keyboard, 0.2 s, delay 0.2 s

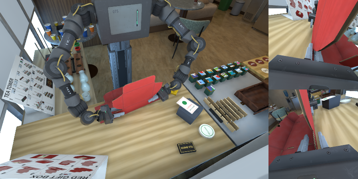R -79 739 480, 86 29 42, 44 0 -90, 33. L 106 738 571, -87 23 -43, -44 0 90, 7. Base. Camera 787, 0 74 67, 100 -1 0

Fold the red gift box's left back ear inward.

R> a21 r1 s8 k2 e6 j7 L> x7
